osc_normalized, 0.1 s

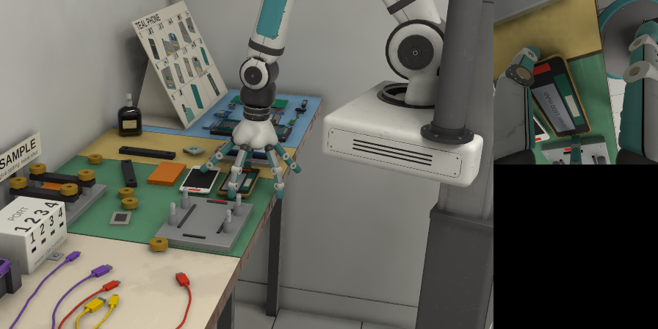R 391 65 20, 3 1 -100, -60 80 -1, 158, tips 0 -89 147, 110 -35 132, 52 72 147, -53 72 147, -108 -35 133. Base. Camera -336 1358 654, 46 -80 -37, -86 -51 3

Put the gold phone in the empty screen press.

[0.000, 0.000, 0.000, 0.000, 0.000, 0.000, -0.95, 0.000, 0.000, 0.000, 0.000, 0.000, 0.000, 0.000, 0.000, 0.000, 0.000, 0.000, 0.000, 0.000, 0.000, 0.000, 0.000, 0.000, 0.000]
